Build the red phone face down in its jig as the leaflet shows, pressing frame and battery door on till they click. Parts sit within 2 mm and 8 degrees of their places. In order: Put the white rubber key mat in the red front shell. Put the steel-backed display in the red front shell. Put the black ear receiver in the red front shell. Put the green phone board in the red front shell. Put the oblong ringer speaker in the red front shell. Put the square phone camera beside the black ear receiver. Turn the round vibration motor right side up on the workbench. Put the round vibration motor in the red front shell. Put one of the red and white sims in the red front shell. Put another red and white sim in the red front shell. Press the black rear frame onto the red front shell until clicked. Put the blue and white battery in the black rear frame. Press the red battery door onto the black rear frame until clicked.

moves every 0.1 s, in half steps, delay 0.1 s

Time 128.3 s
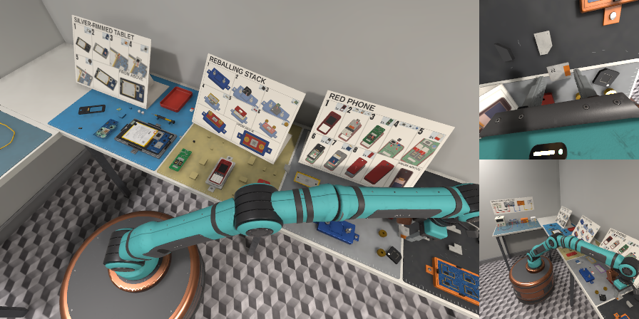C555 R655691311500600500464500407055

hold
R496508500
R496520500
R497526499
R497524499
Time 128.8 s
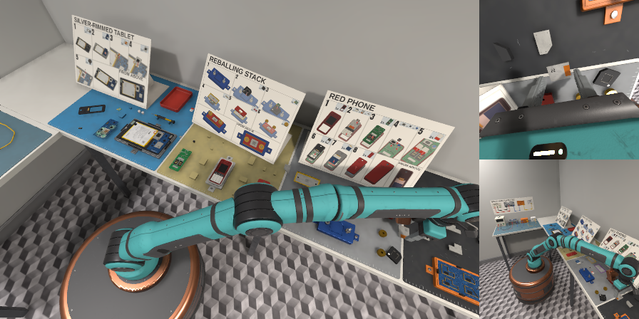C555 R655693311500600500464500407055

R497518499
R497512499
hold
R497500499
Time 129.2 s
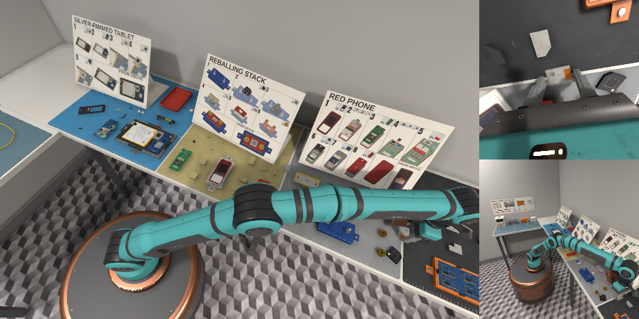C555 R655696311500600500464500407055

hold
R497498499500500500485
hold
hold
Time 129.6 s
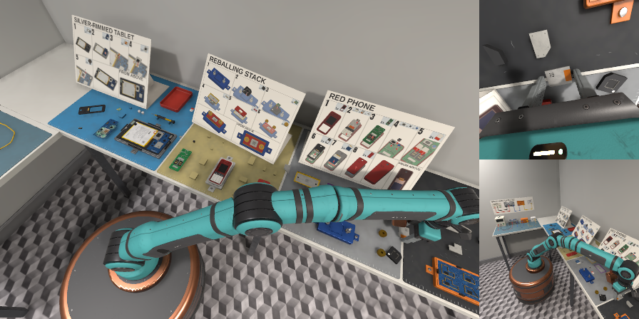C555 R655697311500600500464500407045

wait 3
R496492501
R496486501
R496474501
R496462500
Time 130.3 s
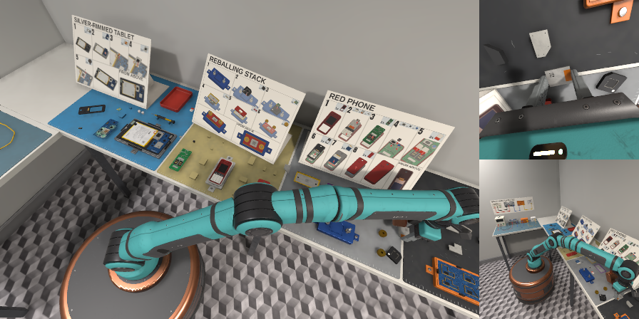C555 R655696311500600500464500407045

R486450503
R471440509
R443430520
R415428529
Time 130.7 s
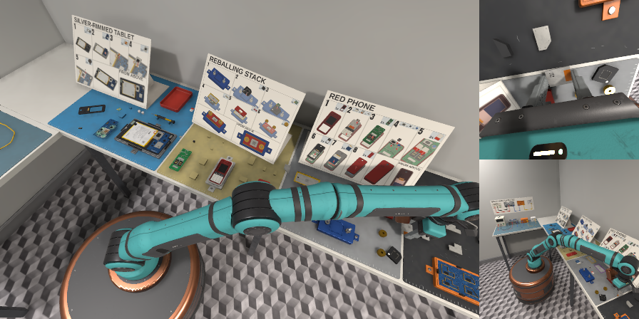C555 R652689312500600500464500407045

R383438542
R358454549
R341474556
R335486560
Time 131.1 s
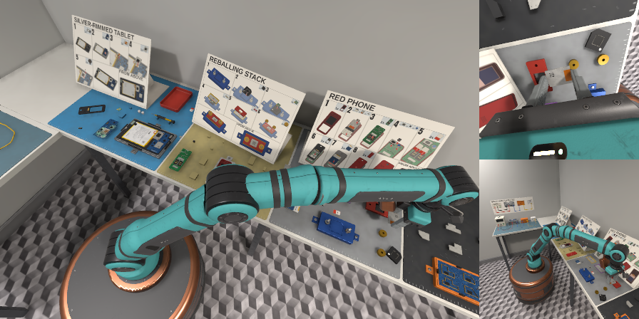C555 R635680319500600500464500407045

R333494561500502500500
R330496560
R330496561
R330496559501502502500
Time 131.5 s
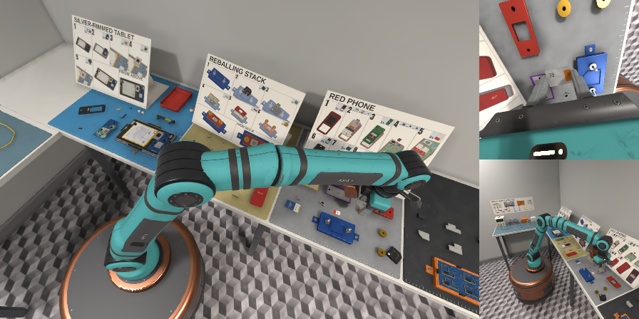C555 R609680328501600500463500407045

R331496562
R332496559501502502500
R332496560
R332496560501502502500
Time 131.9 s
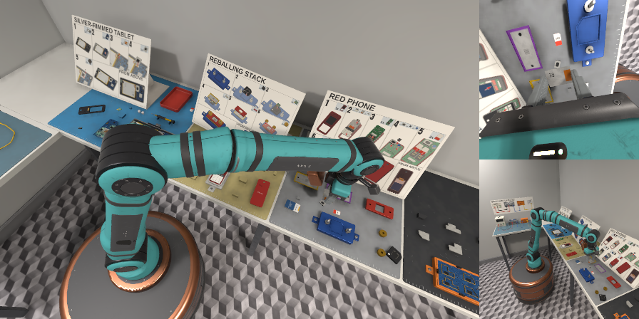C555 R583680338501600500462500408045

R331498561
R331498562501502502500
R332498560
R332496560
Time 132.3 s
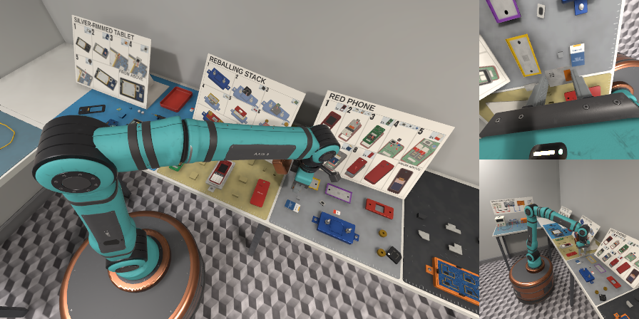C555 R557680348500600499461500408045

R332496560501502502500
R332496561
R332496561
R333498562503502501500
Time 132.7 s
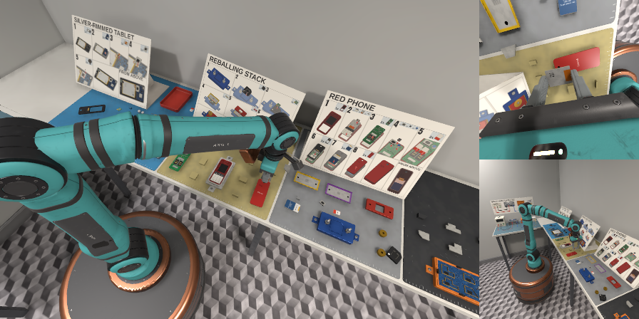C555 R530680357500600499460499408045

R335506561
R342514558
R366530548
R393542539501500502500
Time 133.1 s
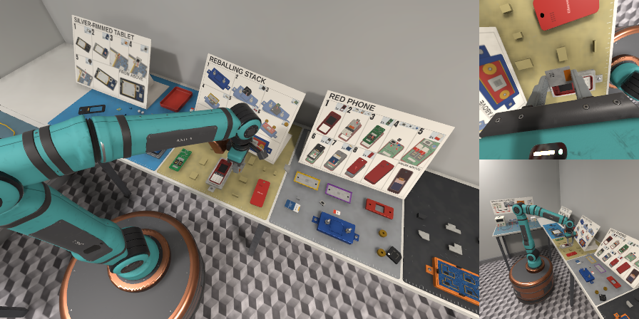C555 R505681367501600500459500409045

R426548526
R453542517
R475528509
hold
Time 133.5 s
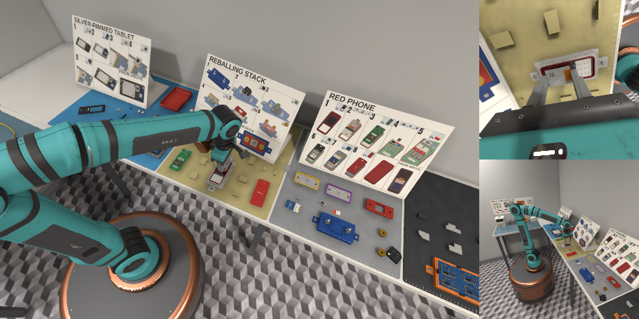C555 R493689371500600500459500409045

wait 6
R499498498
hold
hold
R499508498
R499516498
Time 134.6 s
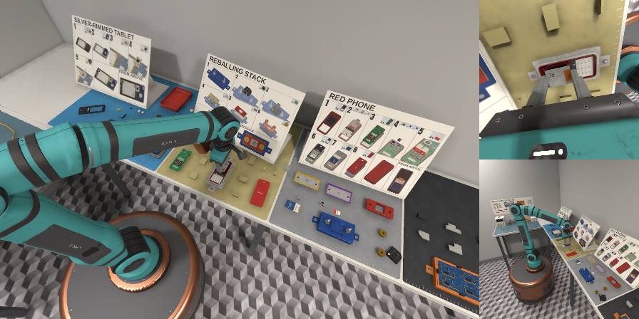C555 R493690371500600500459500409045

R500520500
R498516501
R498512501
hold
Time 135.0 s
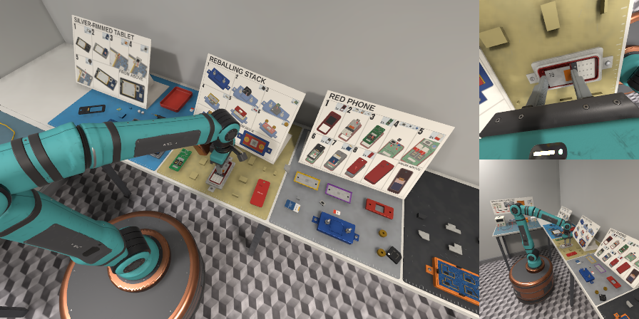C555 R493693371500600500459500409045

hold
R499500498
hold
hold
R499498498500500500510
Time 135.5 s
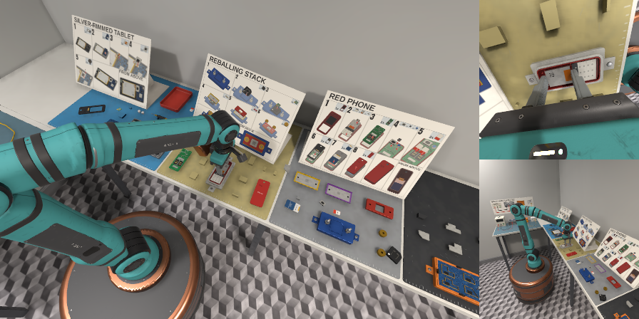C555 R493694371500600500459500409045

R497498499500500500505
hold
hold
hold
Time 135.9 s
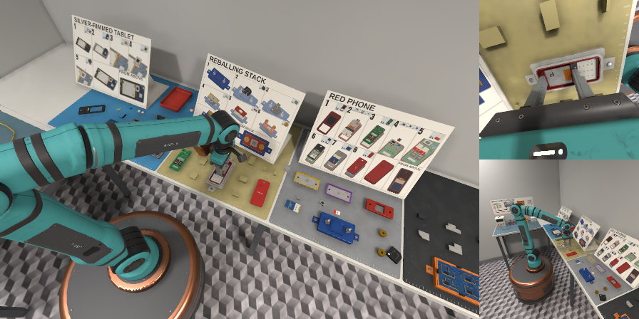C555 R493694371500600500459500409050

R499498498
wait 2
R499486498
R496472500
R486454504
R469442509499502498473
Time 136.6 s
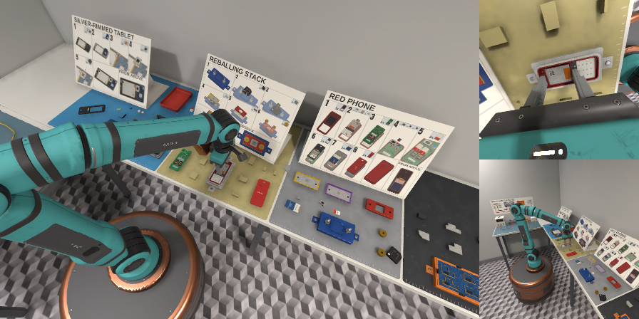C555 R493692371500600500459500409050

R438438519500506500500
R405440527500510500500
R372454537500516500500
R349470545500522500500
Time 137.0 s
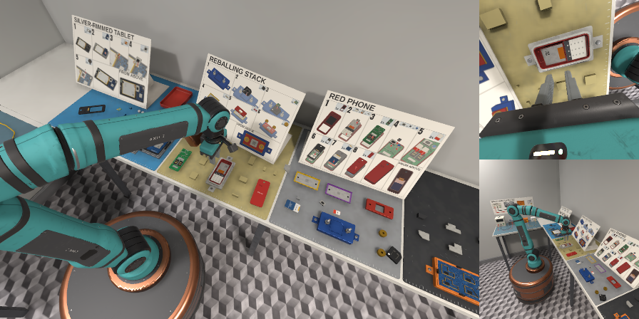C555 R483683375500600500456500410023

R335484550500528500500
R329492550501532502500
R330498547501534502500
R333498548501534502500
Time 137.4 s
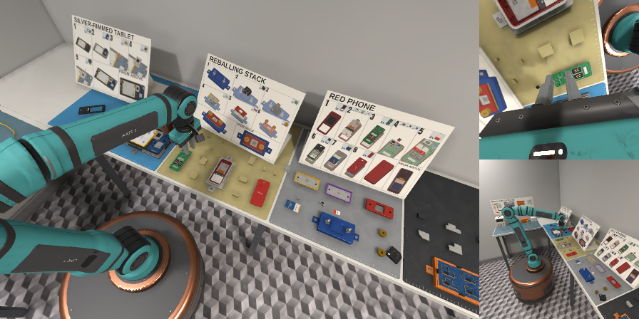C555 R458680383501600499443500418023

R336498547503536500500
R338500548502538503500
R340500548503538503500
R340500548503540503500
